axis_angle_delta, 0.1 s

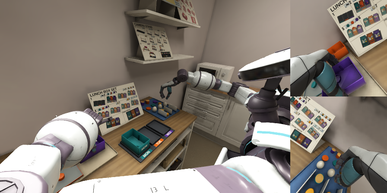R 751 -391 154, -1 0 -100, 100 5 -1, 17, tips 22 39 153, 34 77 154, 9 77 154. L 765 331 67, -1 0 -100, -100 0 1, 106, tips 21 5 154, 33 -121 155, 9 -121 155. Base. Camera 178 552 628, 60 -69 -41, -73 -68 7

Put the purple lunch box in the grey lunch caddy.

right position: 0.0 0.0 0.0; gripper: 1.7; thumb: 0.0 0.0 0.0; index: -0.1 0.0 0.0; middle: 0.0 0.0 0.0
left position: 0.0 0.0 0.0; gripper: 9.9; thumb: 0.0 -0.4 0.0; index: 0.0 0.4 0.0; middle: 0.0 0.5 0.0
base: 0.0 0.0 0.0
